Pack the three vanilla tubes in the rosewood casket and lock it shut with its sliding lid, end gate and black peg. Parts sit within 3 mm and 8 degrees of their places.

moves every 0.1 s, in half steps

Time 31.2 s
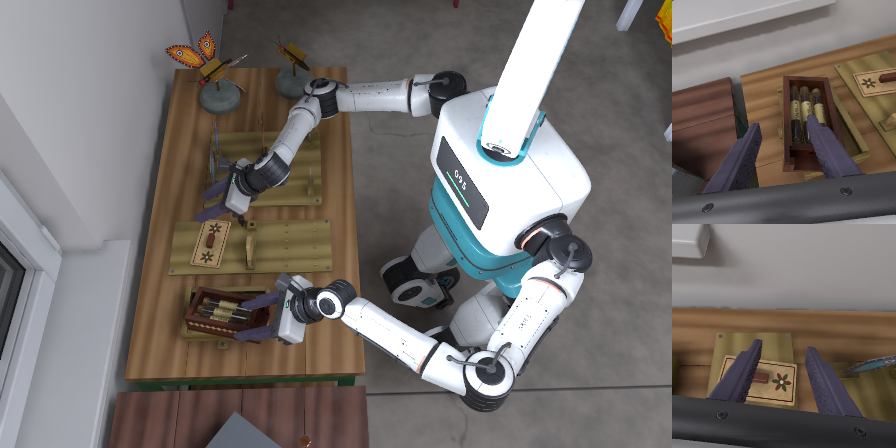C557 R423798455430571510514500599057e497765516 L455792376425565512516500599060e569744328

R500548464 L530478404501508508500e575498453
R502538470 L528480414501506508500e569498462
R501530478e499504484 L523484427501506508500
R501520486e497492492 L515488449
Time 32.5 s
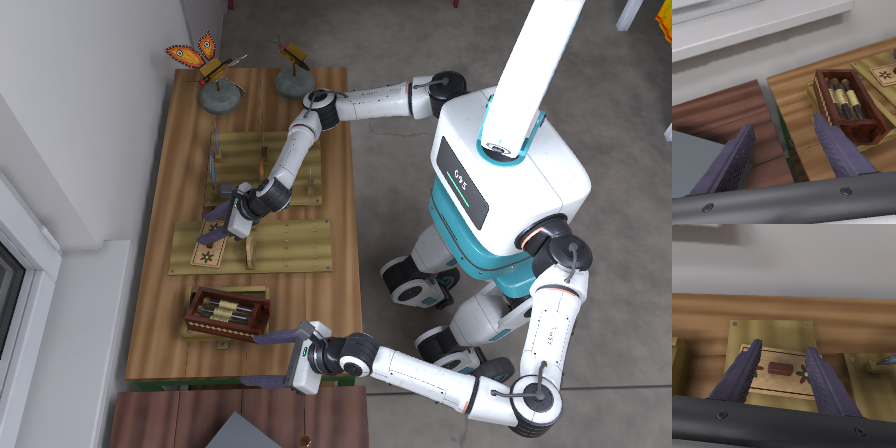C557 R423808447430571510514500599057e497767510 L460787356421559517522501598088e584744320

L455512577490500499523
L448512591488500501500
L448512593488500501500e420492555
L448510595490502499500
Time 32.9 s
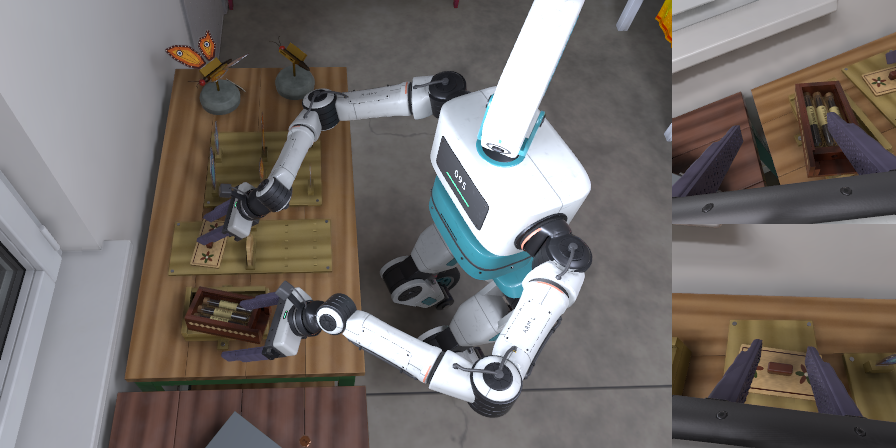C557 R423808447430571510514500599057e497767510 L449789374421561512522509597111e568743329

L448512591490502499500
L457524579490500501500
L466534562492500501500
L480534537
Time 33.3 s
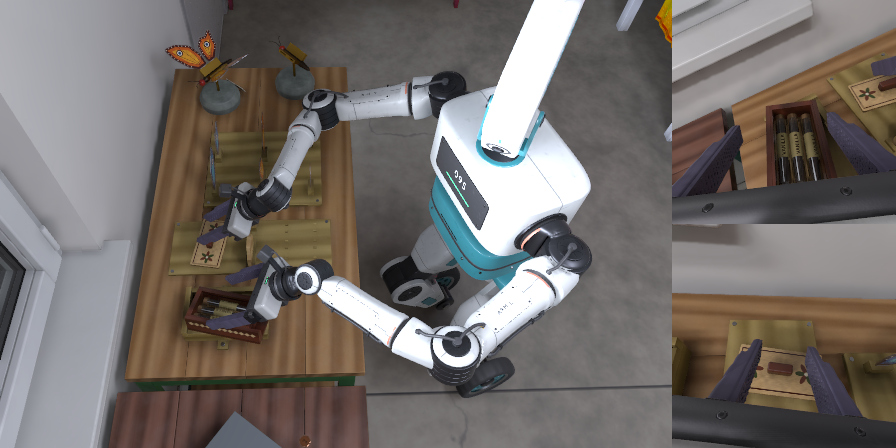C557 R423808447430571510514500599057e497767510 L440794392422562509523516596111e554745343

L493528516498500500500
L500514502
L500504500
hold
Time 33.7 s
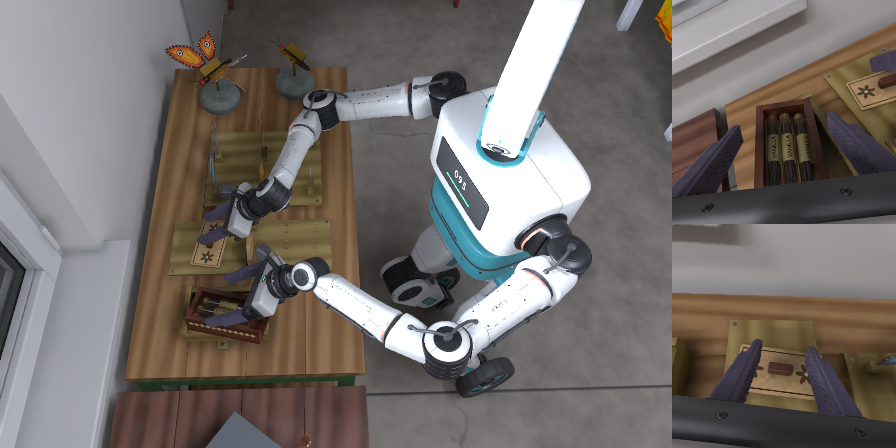C557 R423808447430571510514500599057e497767510 L439798394422562508523517596111e552747345

L500500500
L500502500
L500512498
L500524496
L501534492
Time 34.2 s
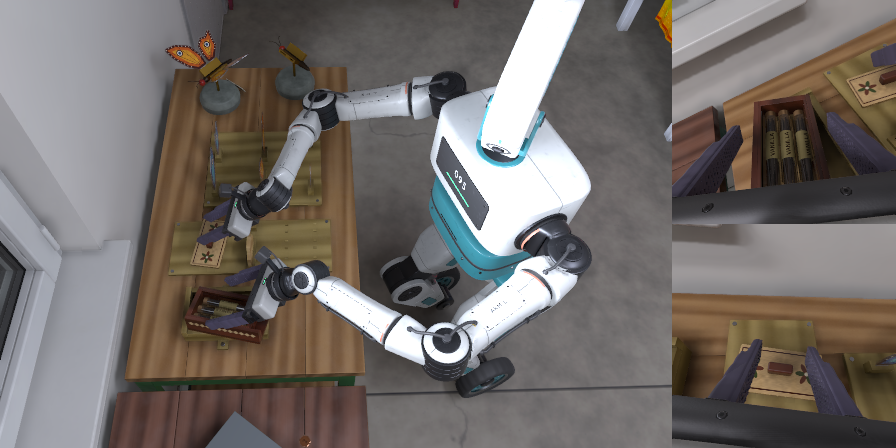C557 R423808447430571510514500599057e497767510 L439801393422562508523517596111e552749345

L501540492e502516498
L500536494e500512500
L500526496500500500475
L500514498
